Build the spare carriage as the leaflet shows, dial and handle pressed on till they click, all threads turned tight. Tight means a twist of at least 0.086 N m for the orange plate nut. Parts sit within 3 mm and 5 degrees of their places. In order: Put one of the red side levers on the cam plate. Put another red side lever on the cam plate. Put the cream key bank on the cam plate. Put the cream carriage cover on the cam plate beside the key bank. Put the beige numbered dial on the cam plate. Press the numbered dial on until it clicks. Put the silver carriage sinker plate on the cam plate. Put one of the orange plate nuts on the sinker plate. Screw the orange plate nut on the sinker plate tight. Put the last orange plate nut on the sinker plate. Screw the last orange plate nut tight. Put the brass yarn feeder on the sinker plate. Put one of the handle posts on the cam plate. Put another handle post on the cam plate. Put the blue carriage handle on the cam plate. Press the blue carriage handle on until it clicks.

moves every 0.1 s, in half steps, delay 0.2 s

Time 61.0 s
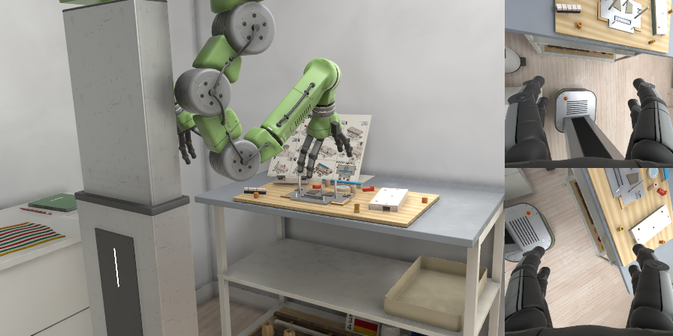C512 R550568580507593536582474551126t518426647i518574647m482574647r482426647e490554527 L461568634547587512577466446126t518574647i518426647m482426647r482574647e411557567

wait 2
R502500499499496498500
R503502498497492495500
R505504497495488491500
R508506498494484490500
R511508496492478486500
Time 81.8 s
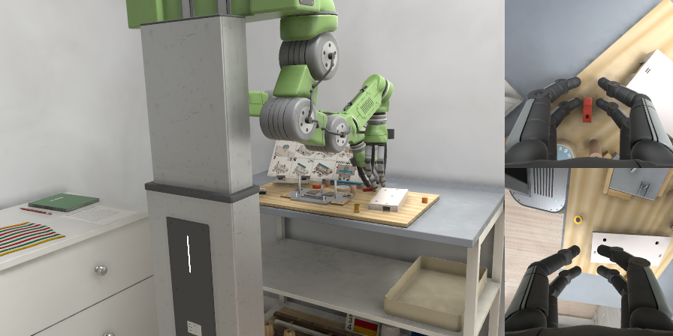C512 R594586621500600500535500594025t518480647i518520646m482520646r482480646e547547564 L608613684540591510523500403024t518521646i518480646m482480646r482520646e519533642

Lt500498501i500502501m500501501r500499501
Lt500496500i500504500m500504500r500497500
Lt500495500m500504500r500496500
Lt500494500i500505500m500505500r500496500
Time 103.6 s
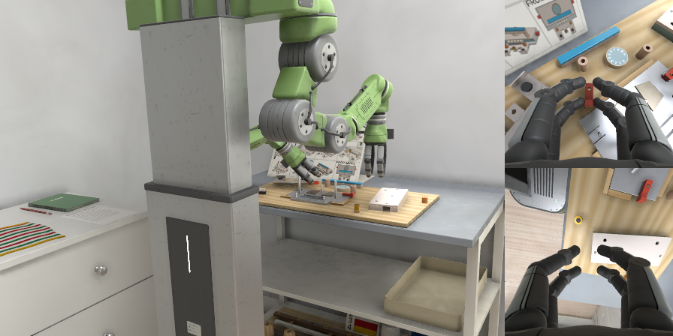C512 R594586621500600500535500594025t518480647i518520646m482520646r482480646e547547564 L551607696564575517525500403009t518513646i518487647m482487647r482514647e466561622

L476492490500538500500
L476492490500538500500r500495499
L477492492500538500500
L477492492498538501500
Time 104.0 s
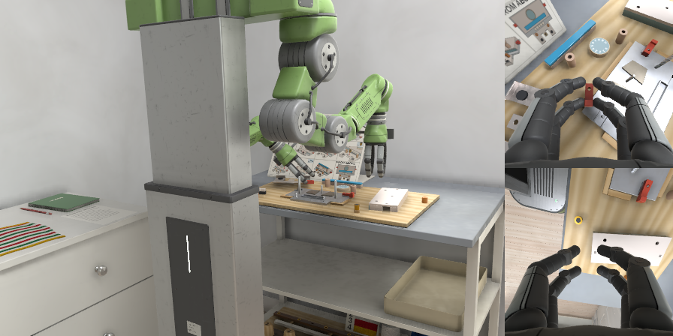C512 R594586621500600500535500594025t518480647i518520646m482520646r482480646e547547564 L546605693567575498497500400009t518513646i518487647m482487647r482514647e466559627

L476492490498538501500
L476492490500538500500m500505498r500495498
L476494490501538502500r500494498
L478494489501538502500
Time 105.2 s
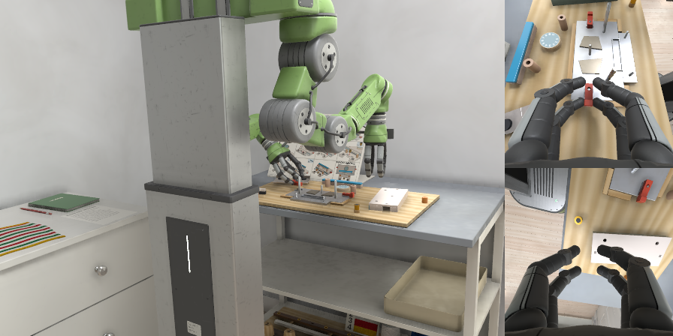C512 R593586621500600500535500594025t518480647i518520646m482520646r482480646e547547564 L536605689555575462443500417009t518513646i518487647m482487647r482513647e471553642

L501500497501498502500m500507497
L501502497502498503500r500493497
L501506497504498503500
L501506497503496501500
L499506498
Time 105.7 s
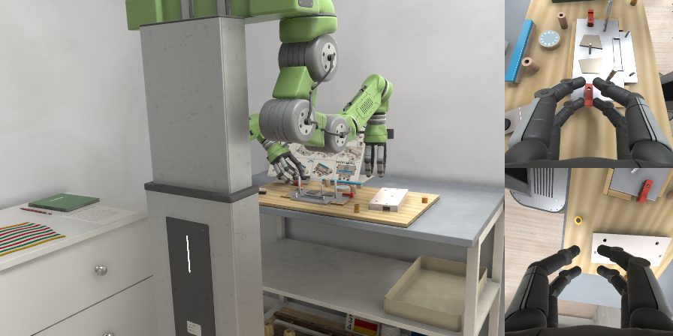C512 R594586621500600500535500594025t518480647i518520646m482520646r482480646e547547564 L536606689554576464444500417009t518513646i518487647m482487647r482513647e471554641

L497508499
L499508498
L499506498
hold
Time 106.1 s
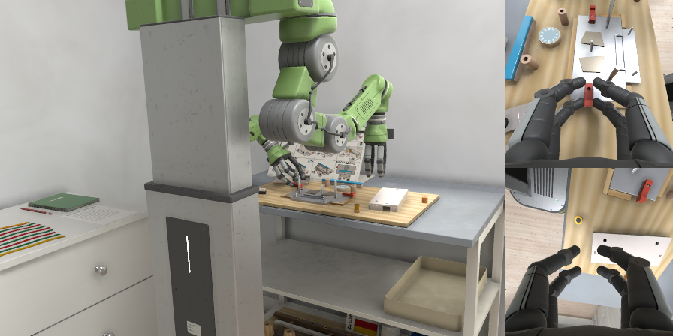C512 R593586621500600500535500594025t518480647i518520646m482520646r482480646e547547564 L536608689554576465446500416009t518513646i518487647m482487647r482513647e470555640

Lm500508497
hold
hold
L500498500490500508500r500492497
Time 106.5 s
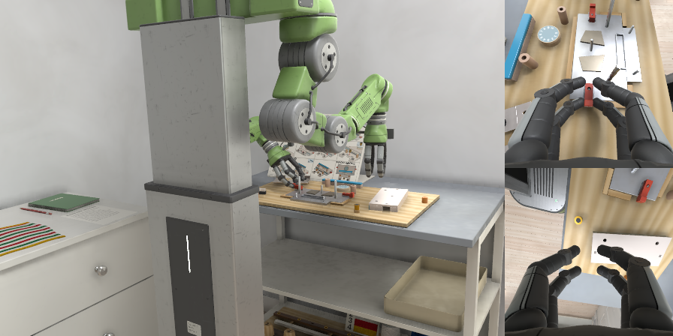C512 R594586621500600500535500594025t518480647i518520646m482520646r482480646e547547564 L536608689554576465446500416009t518513646i518487647m482487647r482513647e470555640

L501500502482500512500
L502502503487500510500
L500504500
hold
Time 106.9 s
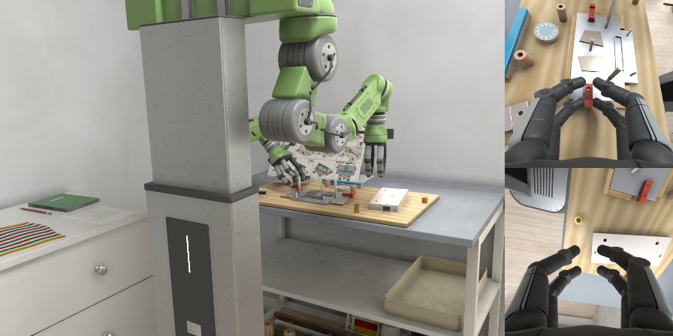C512 R594586621500600500535500594025t518480647i518520646m482520646r482480646e547547564 L537609689550576458446490417009t518513646i518487647m482487647r482513647e473552645

L498500497
L499500498502500499500
L500500500503500498500
L499502498506500494500
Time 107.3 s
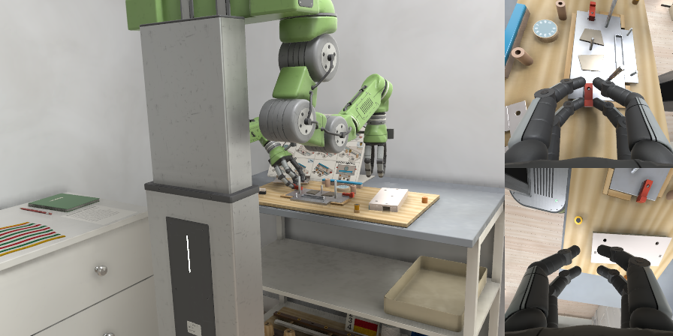C512 R593586621500600500535500594025t518480647i518520646m482520646r482480646e547547564 L537609689550576459446491416009t518513646i518487647m482487647r482513647e473552645

L498500497510500492500m500509497
L497500495510500494500
L497500495509500495500r500491497
L498502497505500497500
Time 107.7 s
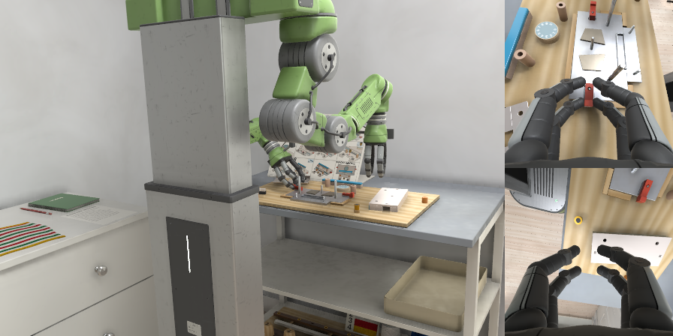C512 R593586621500600500535500594025t518480647i518520646m482520646r482480646e547547564 L536610689553577464446498416009t518513646i518487647m482487647r482513647e471554642

L496504497t500503500i500497500m500505498r500495498
Lt500505500i500495500m500502498r500498498
Lm500501498r500499498
L499500498m500501498r500499498
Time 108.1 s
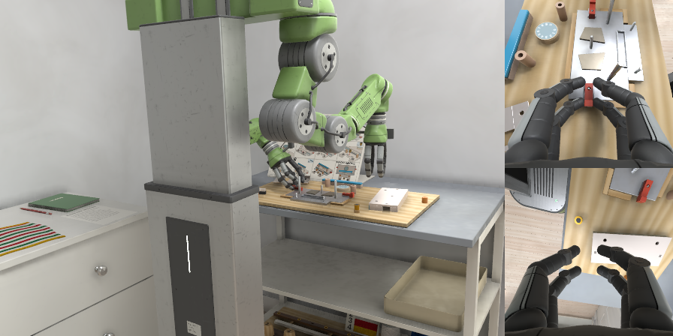C512 R594586621500600500535500594025t518480647i518520646m482520646r482480646e547547564 L536610689554577465446500416013t518515646i518485647m482487647r482513647e471555640

Lm500500499r500500499
L499498498m500499499r500500499
Lm500499500r500501500
Lm500499500r500501500
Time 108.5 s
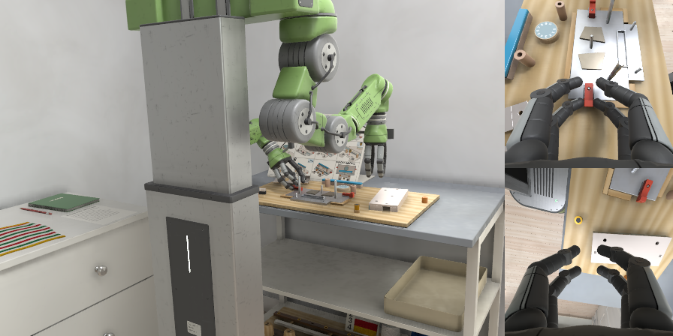C512 R594586621500600500535500594025t518480647i518520646m482520646r482480646e547547564 L536610688554577465446500416019t518518646i518483647m482486645r482514645e471555640

Lm500498501r500503501
Lm500497501
hold
L499498498
L497492499
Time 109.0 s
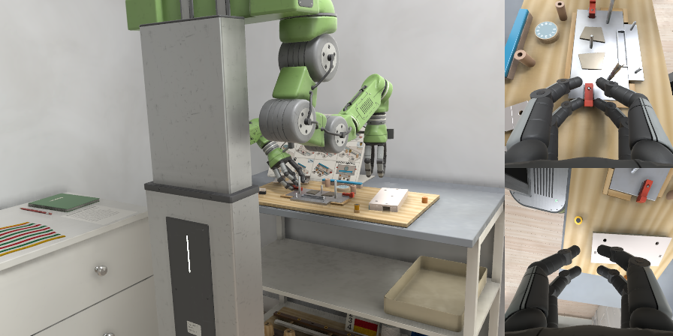C512 R594586621500600500535500594025t518480647i518520646m482520646r482480646e547547564 L536610689554577465446500416019t518518646i518482647m482483646r482517646e471555641

L495486503504500503500t500503500i500497500m500497500r500503500
L487480510507496508500
L478478514509494516500
L467482518513492523500
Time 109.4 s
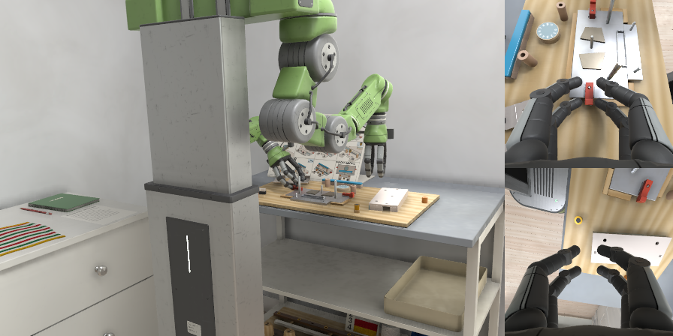C512 R594586621500600500535500594025t518480647i518520646m482520646r482480646e547547564 L534608690551580468447500415023t518520646i518480647m482480646r482519646e470554640

L459486521516490528500
L450488514517490530500
L442486507517490531500
L437488498515488531500
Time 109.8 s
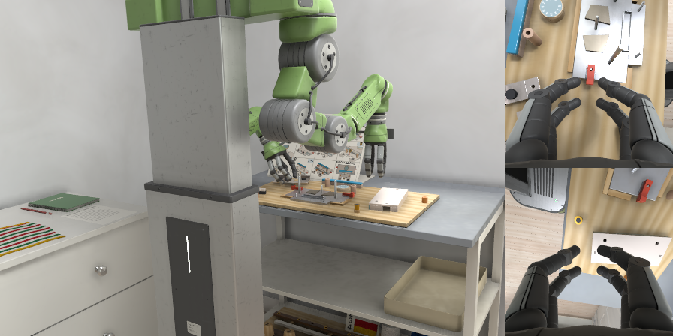C512 R594586621500600500535500594025t518480647i518520646m482520646r482480646e547547564 L524605695535592482453500412025t518520646i518480647m482480646r482520646e469552637

L434488493515488531500
L428490485513490532500
L426492477513490532500
L431498474511492528500
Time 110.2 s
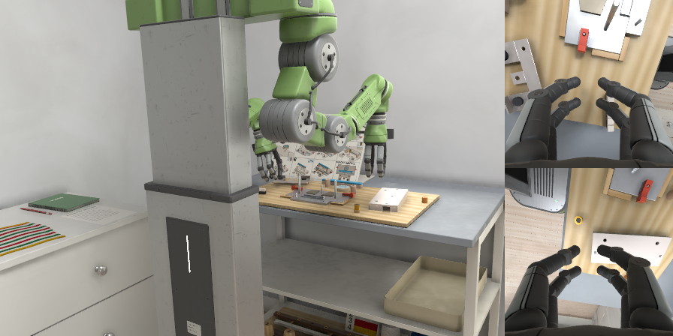C512 R593586621500600500535500594025t518480647i518520646m482520646r482480646e547547564 L511603694517598493460500408025t518520646i518480647m482480646r482520646e466552630

L441504476508494523500
L462510485504496516500
L482512492
L494508497
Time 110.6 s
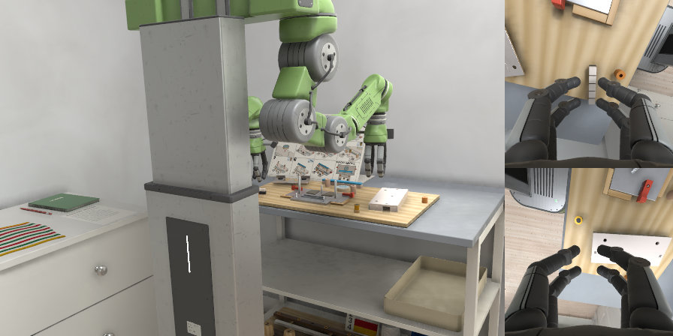C512 R593586621500600500535500594025t518480647i518520646m482520646r482480646e547547564 L498604690501600500465500406025t518520646i518480647m482480646r482520646e463552622

L496502497
hold
hold
L501510497
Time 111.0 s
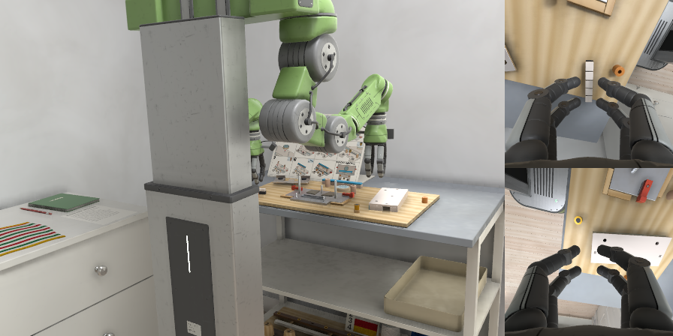C512 R594586621500600500535500594025t518480647i518520646m482520646r482480646e547547564 L497605690500600500465500406025t518520646i518480647m482480646r482520646e463553621

L501522497501498502500
L501532497
L499534498500500500500
L499528498
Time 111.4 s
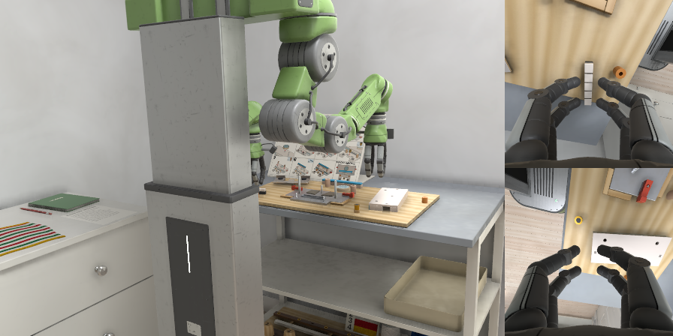C512 R594586621500600500535500594025t518480647i518520646m482520646r482480646e547547564 L498610689499600500466500406025t518520646i518480647m482480646r482520646e463555621

L499516498
L499506498
hold
hold
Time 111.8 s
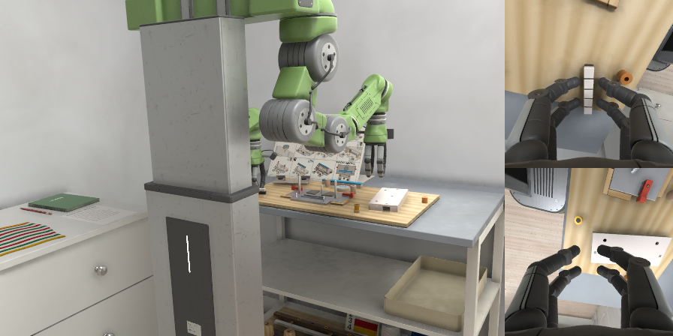C512 R593586621500600500535500594025t518480647i518520646m482520646r482480646e547547564 L498614689500600500465500406025t518520646i518480647m482480646r482520646e463556621

Lt500498500i500503500m500502500r500498500
Lt500495500i500505500m500504500r500496500
Li500505500
Lt500495500i500505500m500504500r500496500
Lt500495500i500505500m500504500r500496500
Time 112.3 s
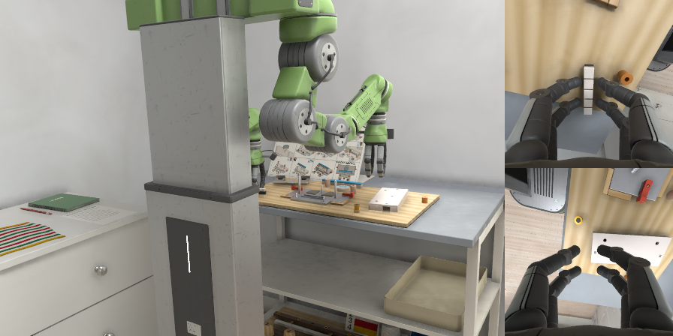C512 R594586621500600500535500594025t518480647i518520646m482520646r482480646e547547564 L498614689500600500465500406017t518517646i518483647m482482646r482517646e463556621

Li500505500m500504500
Lt500498500i500502500m500504500r500496500
Lt500501500i500500499m500501501r500496501
Lt500498500i500503499m500501500r500499500
Lt500493498i500511496m500508497r500493497
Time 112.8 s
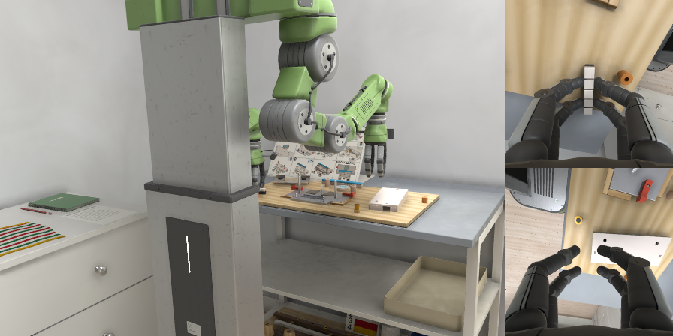C512 R594586621500600500535500594025t518480647i518520646m482520646r482480646e547547564 L498613689500600500465500406010t518513647i518486647m482486647r482513647e463556621

Lt500487495i500518493m500516493r500485493
Lt500485493i500522490m500520491r500481491
Lt500486493
hold
Lm500518492
hold
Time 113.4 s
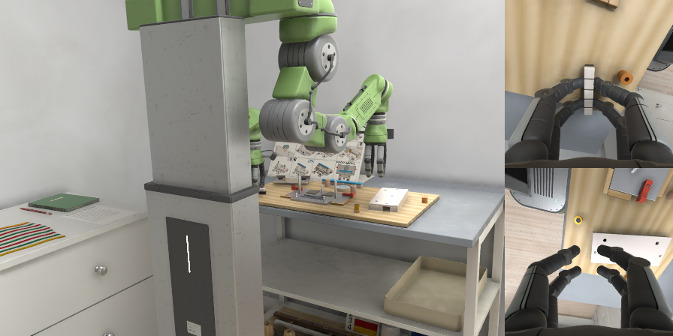C512 R594586621500600500535500594025t518480647i518520646m482520646r482480646e547547564 L498614689500600500465500406008t518512646i518487647m482487646r482512646e463556621

hold
L499494498
L501486497
L508474486500502500500
L516462471500504500500
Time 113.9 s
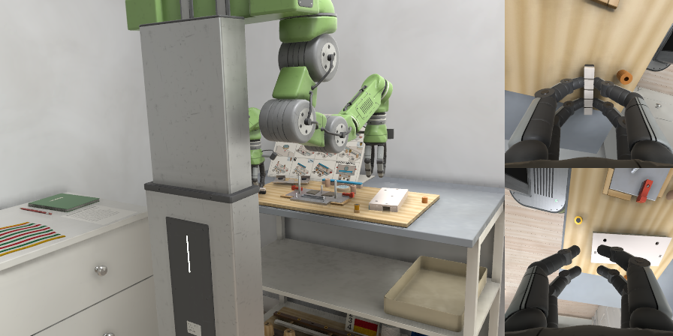C512 R594586621500600500535500594025t518480647i518520646m482520646r482480646e547547564 L498612689500600500465500406008t518512646i518487647m482487646r482512646e463556621

L527454450500506500500e496488477
L539452435500508500500e495496475
L550458429500508500500e499498478
L560466430498510501500e505498488
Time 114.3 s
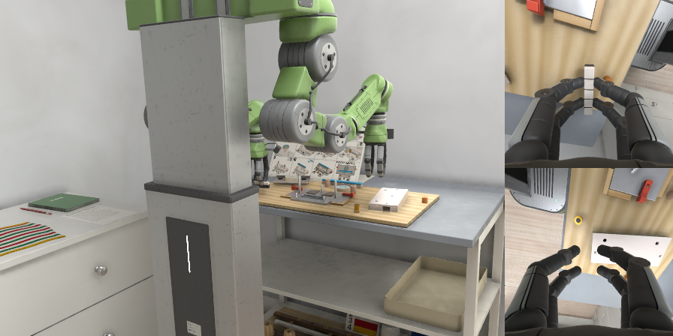C512 R593586621500600500535500594025t518480647i518520646m482520646r482480646e547547564 L505602678500600501461501408008t518512646i518487647m482487646r482512646e461554616

L572478437497512499500e515500498
L582490445497512499500e524498507
L587502451497512499500e535496513
L592508460499512498500
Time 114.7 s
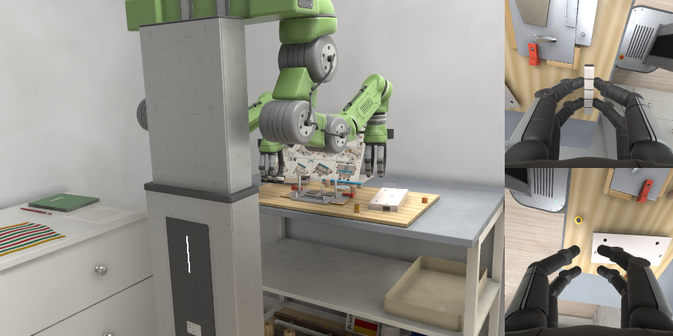C512 R594586621500600500535500594025t518480647i518520646m482520646r482480646e547547564 L521599665499600500453500412008t518512646i518487647m482487646r482512646e464554615

L595516473499510498500
L592522485499510498500
L582530496499510498500
L566532500501508497500
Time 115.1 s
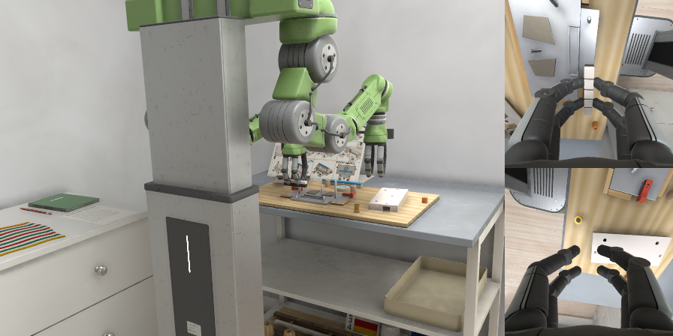C512 R594586621500600500535500594025t518480647i518520646m482520646r482480646e547547564 L541603660499600500446499416008t518512646i518487647m482487646r482512646e475553619

L541526500
L518518499501502497500
L504510500i500522490r500483493
hold
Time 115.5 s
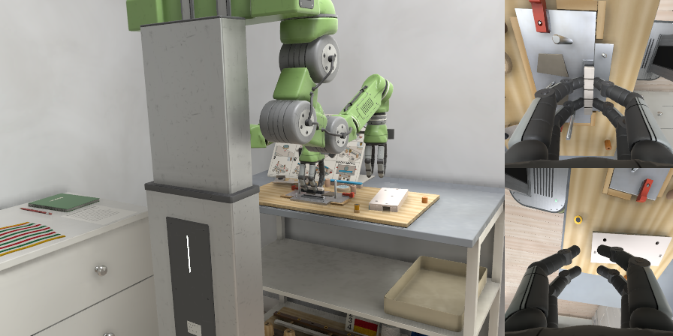C512 R594587621500600500535500594025t518480647i518520646m482520646r482480646e547547564 L549608660499600500444499417008t518512646i518487647m482487646r482512646e482554622

hold
hold
hold
hold
L498502501496500509500
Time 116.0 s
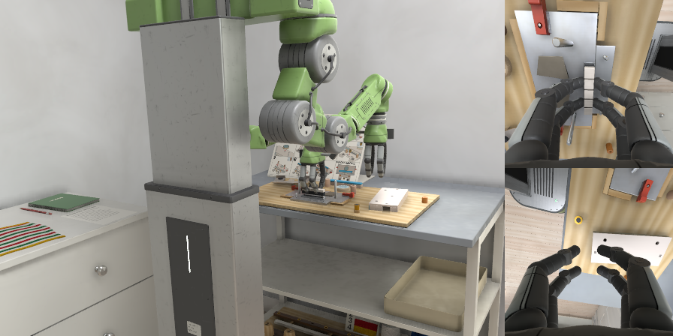C512 R594586621500600500535500594025t518480647i518520646m482520646r482480646e547547564 L549608660500600500444500417008t518512646i518488647m482487646r482512646e482555622

L499504503491500517500
L500504504492500514500
L499504503495500507500
L499504498
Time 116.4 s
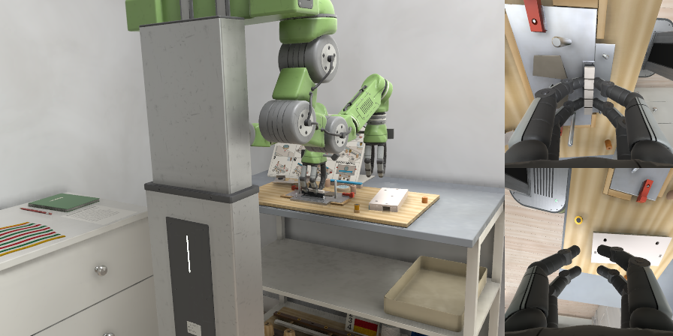C512 R594587621500600500535500594025t518480647i518520646m482520646r482480646e547547564 L549609661491599495444490418008t518512646i518488647m482487646r482512646e487552625

hold
L498500497498500497500
L499500498497500495500
L498502501497500495500
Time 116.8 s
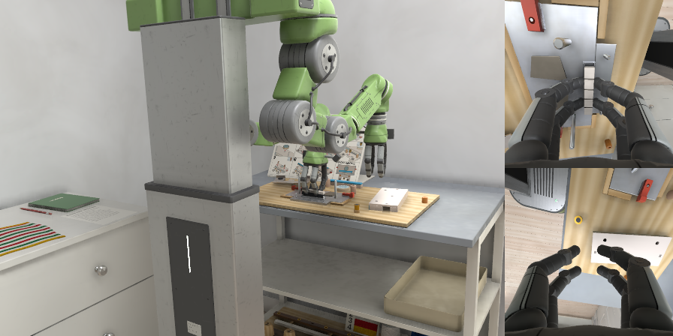C512 R594586621500600500535500594025t518480647i518520646m482520646r482480646e547547564 L549610660491599494444490418008t518512646i518488647m482488646r482512646e488552626

L497502502495500496500
hold
L498500501501500497500
L499500498504500495500
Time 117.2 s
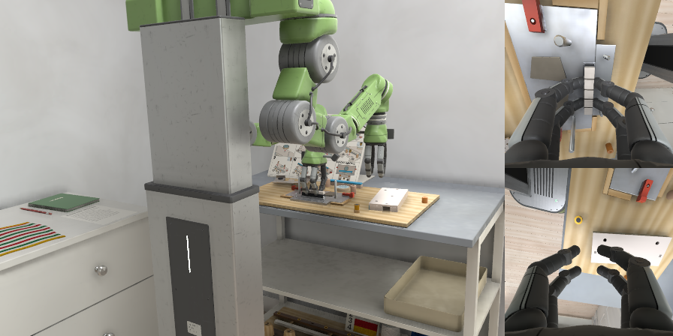C512 R594586621500600500535500594025t518480647i518520646m482520646r482480646e547547564 L549611661494599491444489418008t518512646i518488647m482488646r482512646e487552626

L496500497508500493500
L496502497510500494500i500522489m500517492
L496504497510500494500
L496504497507500496500
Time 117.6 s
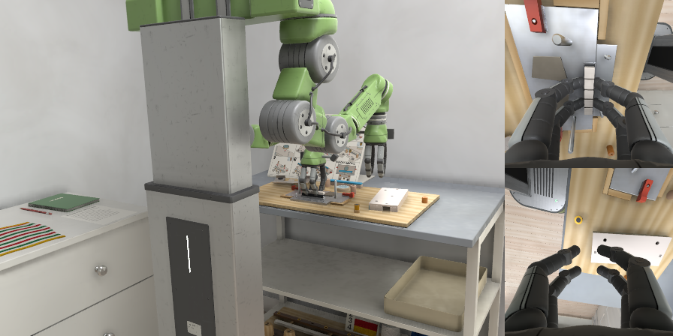C512 R594586621500600500535500594025t518480647i518520646m482520646r482480646e547547564 L549611660498600497444496417008t518512646i518488646m482488646r482512646e484554624

L496504497504500495500
hold
hold
Lt500489496i500517493m500512495r500487495
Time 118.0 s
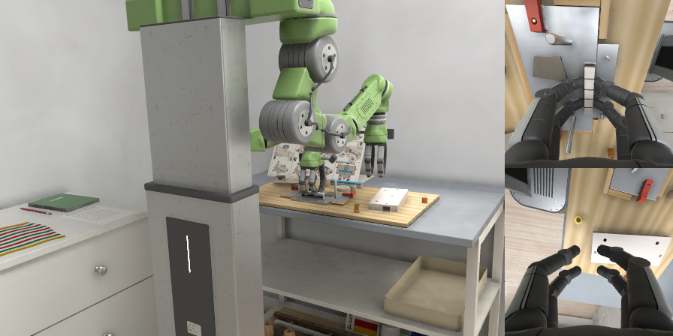C512 R594586621500600500535500594025t518480647i518520646m482520646r482480646e547547564 L549612660501600500444500417008t518512646i518488646m482488646r482512646e482556622

Lt500496499i500506498m500504499r500496499
Lt500501500i500499500m500499500r500501500
L499502498t500501500i500499500m500499500r500501500
Lt500502500i500498500m500498500r500502500
Lt500502500i500498500m500498500r500502500
Lt500503500i500497500m500497500r500503500
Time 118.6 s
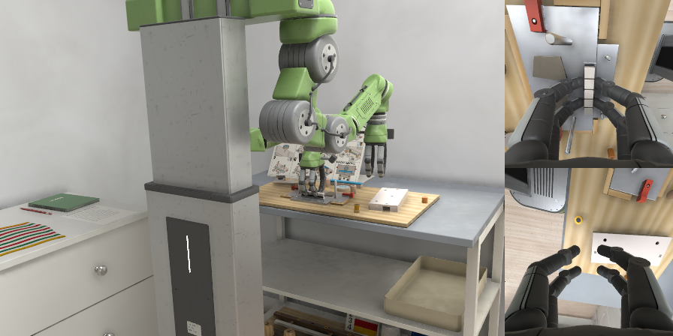C512 R594586621500600500535500594025t518480647i518520646m482520646r482480646e547547564 L549612660500600500444500417012t518514647i518486647m482486646r482514647e482556622

hold
hold
Lr500501500
Lr500501500
Lt500501500i500499500
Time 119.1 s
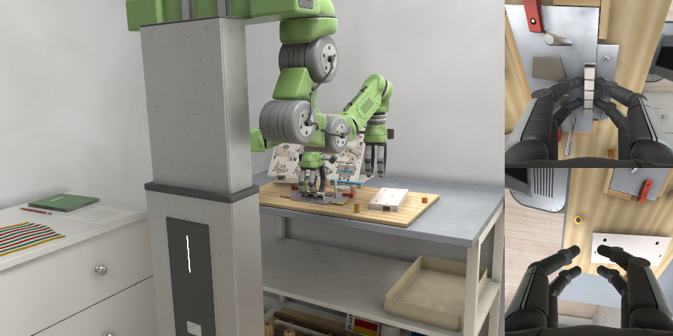C512 R594586621500600500535500594025t518480647i518520646m482520646r482480646e547547564 L549612660501600500444500417019t518518647i518482647m482483646r482518647e482556622

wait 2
R500500500500506500500t500494500i500506500m500506500r500494500 L497488502
R500502500500512500500t500489500i500511500m500511500r500489500 L495474507500504500500t500502500i500498500m500497500r500502500
R501506502500520500500t500484500i500516500m500516500r500484500e505510504 L494452517500508500500t500508500i500492500m500492500r500508500
R504510503500528500500t500482500i500518500m500518500r500482500 L489434529500514500500t500513500i500487500m500486500r500513500
R506510506502534499500t500482500i500519500m500519500r500481500 L484432545501522502500t500516500i500483500m500483500r500517500
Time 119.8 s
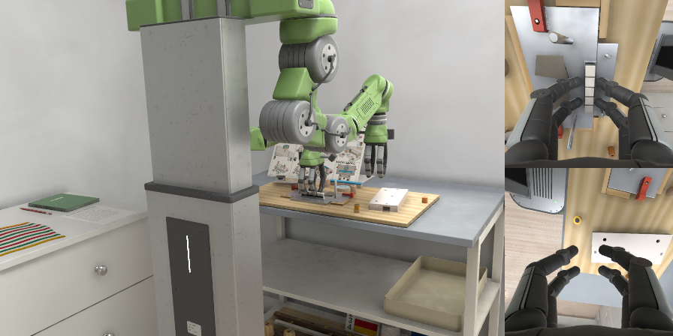C512 R594587621500600500543501590043t518470647i518529646m482529646r482471646e548548564 L548607662501600500441500419024t518520647i518480647m482480646r482520647e482554623

R505510504500536500500t500482500i500520500m500520500r500481500 L482440558501528502500t500517500i500481500m500481500r500519500
R505510504500536500500t500483500i500518500m500518500r500482500 L480460566500532500500t500518500i500481500m500481500r500519500
R506510506499536498500 L476480573500536500500t500518500i500481500m500481500r500520500
R505512504501536497500 L476494575501536502500t500519500i500481500m500481500r500519500
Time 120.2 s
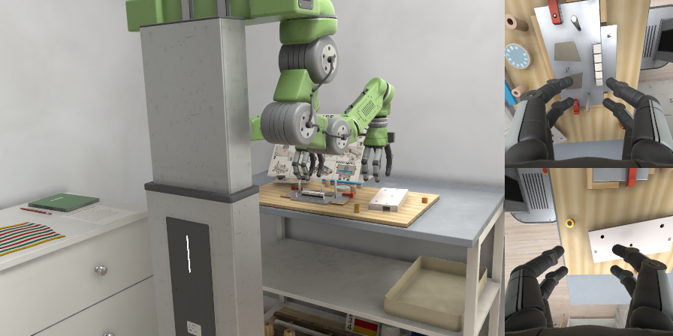C512 R596590622499600500565501576088t518448647i518552647m482552647r482449647e549548565 L545594674501600500426500432064t518541647i518460647m482460647r482540647e484548629

R505510504502536499500 L476498575501536502500t500518499i500481499m500481499r500519499
R506510503500536500500 L474498576500536500500t500516499i500481499m500481499r500519499
R506510503500536500500i500501500m500501500 L474498576502538499500t500516499i500483499m500483499r500517499
R505512504502536499500 L476498575502538499500t500511500m500489500r500511500
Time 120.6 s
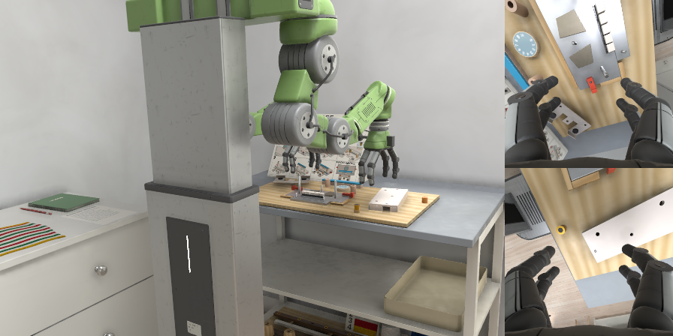C512 R597592624500600500581500559100t518442647i518558647m482558647r482442647e549548566 L540594689500600499412499452104t518561647i518440647m482440647r482560647e487548638

R505510504502536499500 L476498575503536501500
R505510504500536500500 L476500575503536501500
R505510504500536500500 L476504575502538499500
R506512503500538500500 L476508575502538499500
